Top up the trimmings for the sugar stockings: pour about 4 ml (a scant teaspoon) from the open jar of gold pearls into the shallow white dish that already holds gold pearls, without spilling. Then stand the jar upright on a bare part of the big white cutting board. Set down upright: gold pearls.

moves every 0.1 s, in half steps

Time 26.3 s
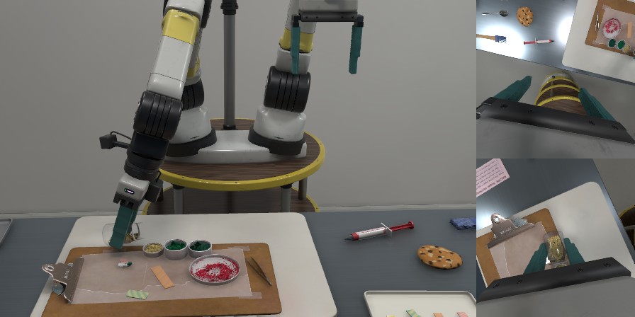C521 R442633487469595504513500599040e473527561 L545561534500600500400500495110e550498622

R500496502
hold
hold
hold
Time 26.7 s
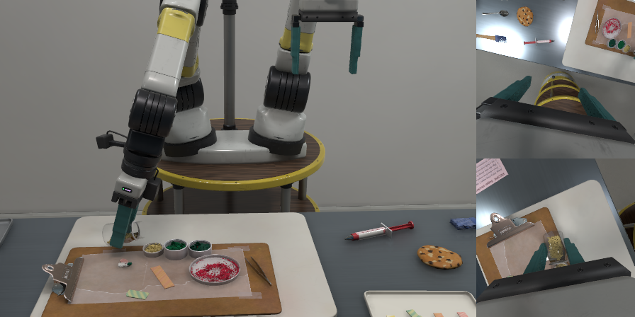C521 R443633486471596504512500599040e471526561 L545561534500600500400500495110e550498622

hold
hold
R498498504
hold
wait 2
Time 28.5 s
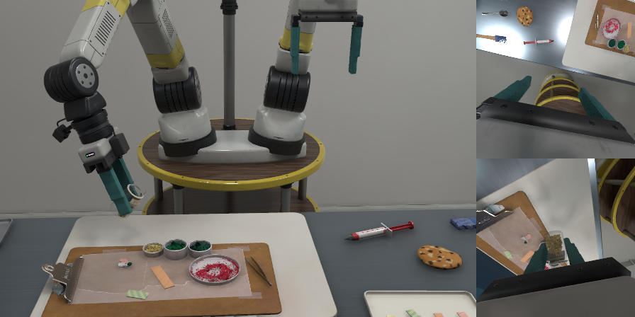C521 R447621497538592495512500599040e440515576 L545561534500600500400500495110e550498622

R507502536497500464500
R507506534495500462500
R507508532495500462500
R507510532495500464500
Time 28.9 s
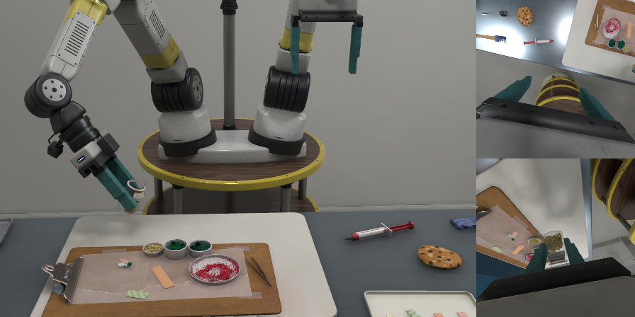C521 R449622504562578492512500599040e430517577 L545561534500600500400500495110e550498622

R507512528495500464500
R508514522497500464500
R506518516497498464500
R504522510495500466500
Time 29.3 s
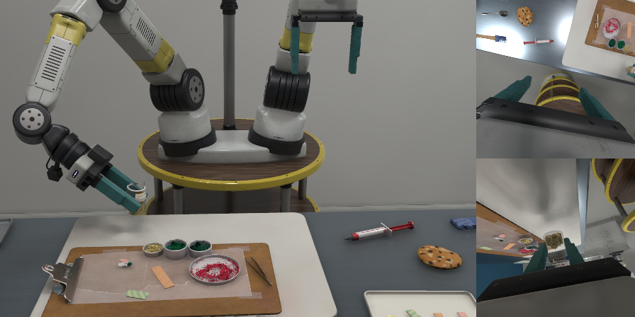C521 R450626509581558490512500599040e420524574 L545561534500600500400500495110e550498622

R504532506496500478500
R502538504
R502530504
R502516502
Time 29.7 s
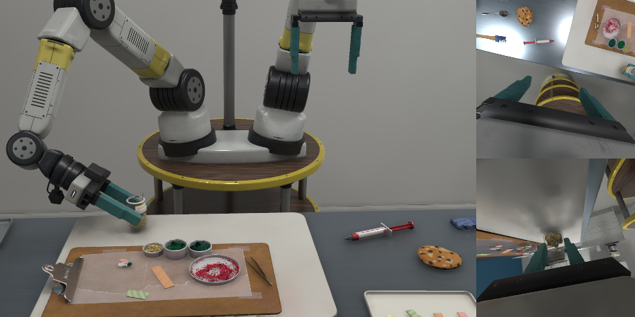C521 R451633510586550490512500599040e414531569 L545561534500600500400500495110e550498622

R502506502
hold
hold
R500498502
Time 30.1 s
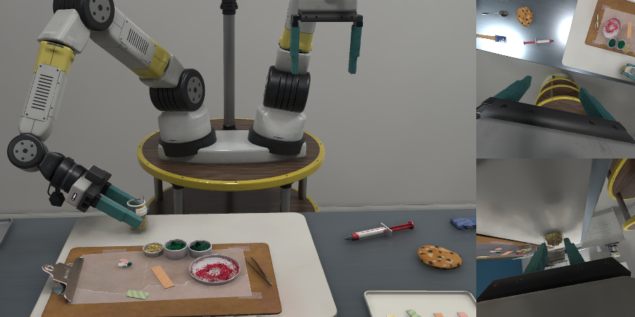C521 R451634510586550490512500599040e414532569 L545561534500600500400500495110e550498622

hold
hold
R502498502
R504498502
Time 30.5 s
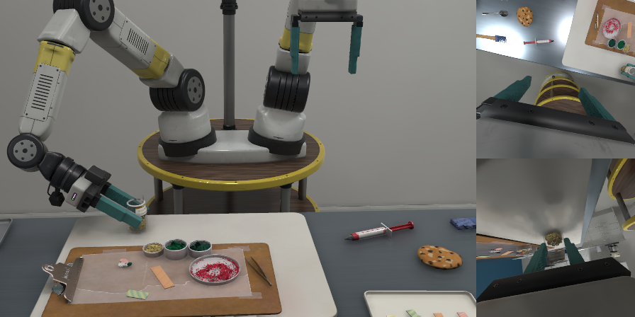C521 R451634510586550490512500599040e414532569 L545561534500600500400500495110e550498622

hold
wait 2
R500498502500500500526
hold
hold
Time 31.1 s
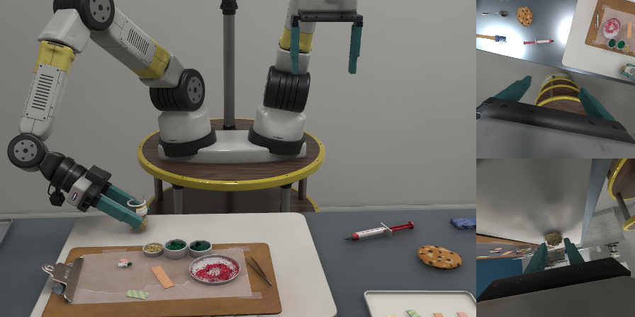C521 R451634510586550490512500599048e414532569 L545561534500600500400500495110e550498622

hold
hold
hold
R494492502
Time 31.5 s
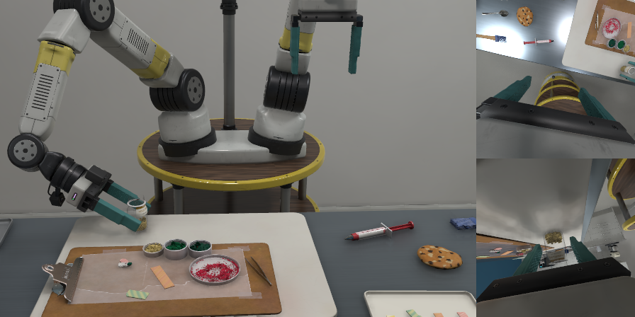C521 R451634510586550490512500599066e414532569 L545561534500600500400500495110e550498622

R480478504
R466458507
R454438509
R450426509
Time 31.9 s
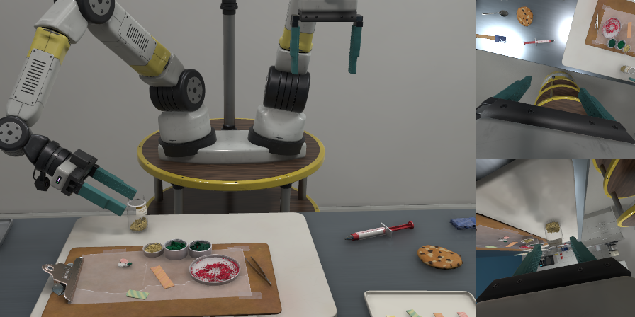C521 R442623511586550489512500599066e414528573 L545561534500600500400500495110e550498622

R456420507
R466424507
R474436505
R484458504
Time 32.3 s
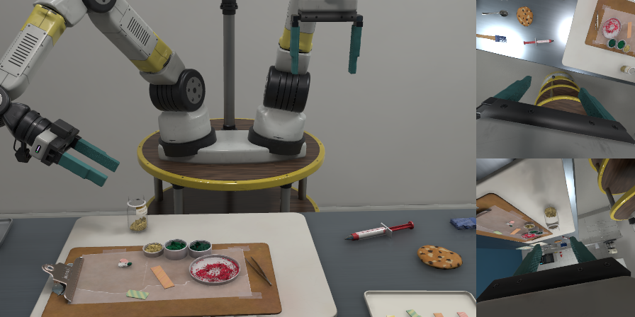C521 R435608511586550489512500599066e415523579 L545561534500600500400500495110e550498622

R494482504
hold
hold
R502498502
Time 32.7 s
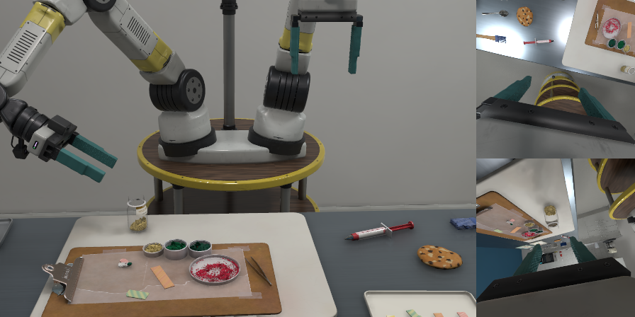C521 R434607512586550490512500599066e415522580 L545561534500600500400500495110e550498622

hold
hold
hold
hold
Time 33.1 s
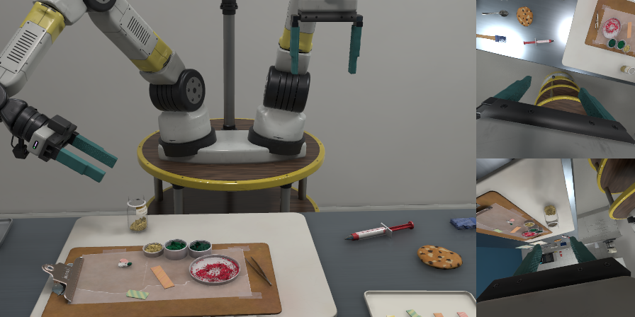C521 R434607512586550490512500599066e415522580 L545561534500600500400500495110e550498622

done
